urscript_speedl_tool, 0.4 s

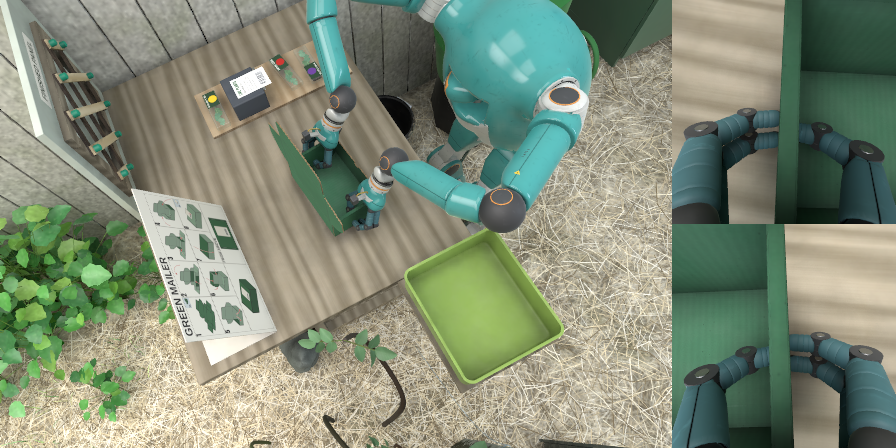R -203 1223 720, -47 83 -29, -55 -1 84, 4, tips 0 -12 129, 12 10 131, -12 10 130. L -82 1222 523, -48 82 -30, -54 -1 84, 5, tips 0 12 128, 12 -10 130, -12 -10 130. Base. Camera 1254, -10 92 39, 99 11 0

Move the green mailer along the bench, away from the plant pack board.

speedl(in_tool([0.000, 0.000, 0.000, 0.00, 0.00, 0.00]), a=5) # right
rq_move(255) # right
set_thumb([0.000, 0.000, 0.000]) # right
set_index([0.000, 0.000, 0.000]) # right
set_middle([0.000, 0.000, 0.000]) # right
speedl(in_tool([0.000, 0.000, 0.000, 0.00, 0.00, 0.00]), a=5) # left
rq_move(255) # left
set_thumb([0.000, 0.000, 0.000]) # left
set_index([0.000, 0.000, 0.000]) # left
set_middle([0.000, 0.000, 0.000]) # left
set_base([-0.001, 0.000, 0.000])
